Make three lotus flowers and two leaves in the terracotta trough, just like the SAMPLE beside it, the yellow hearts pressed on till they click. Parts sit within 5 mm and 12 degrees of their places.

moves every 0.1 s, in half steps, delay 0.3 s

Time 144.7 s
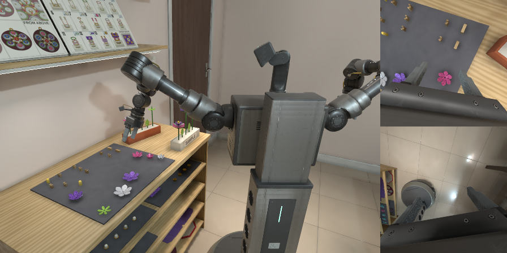C523 R719622567500600500600500499110e728537507 L417641532463592486528525593077e444541493

L501520389506488505500
L508514391510488505500
L516512388511490507500
L523508390514492506500
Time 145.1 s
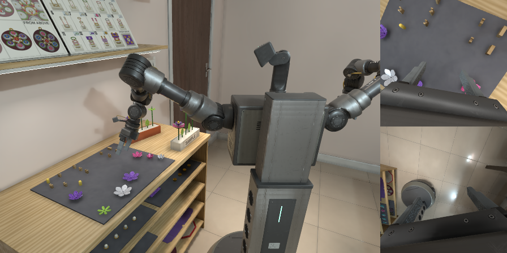C523 R719622567500600500600500498110e728537507 L414647509461591483516525595082e446542478

L527508398514494506500e575500385
L525508423511496503500e558454476
L516504451507498502500e531414574
L509496468505498503500e509416612
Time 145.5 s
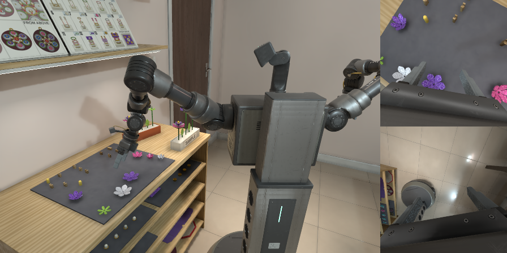C523 R719622567500600500600500499110e728537507 L417650487458590488509518598082e456541456

L506496473505498503500e504450580
L507498469507498502500e503478537
L508502466507500502500e504490513
L513502460507500502500e504496501
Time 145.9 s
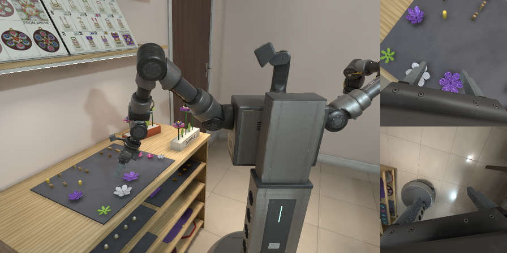C523 R719622567500600500600500498110e728537507 L421651474457590492506512599082e464529461

L520502444511498503500e508500485
L525506432514498504500e505510469
L520514442512498505500e495520470
L512520465e486522481
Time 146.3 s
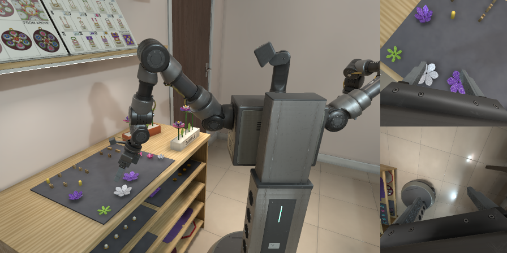C523 R719622567500600500600500499110e728537507 L423651467455589496505507600082e464526466

L504514486e488514493
hold
hold
hold
